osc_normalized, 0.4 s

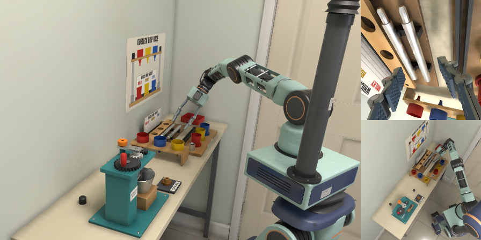R 693 -31 70, 1 62 -79, -75 -52 -42, 58. Camera -479 879 621, 74 -57 -34, -59 -81 7

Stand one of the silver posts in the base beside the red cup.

[-0.001, 0.039, -0.049, 0.003, -0.009, -0.001, 0.68]
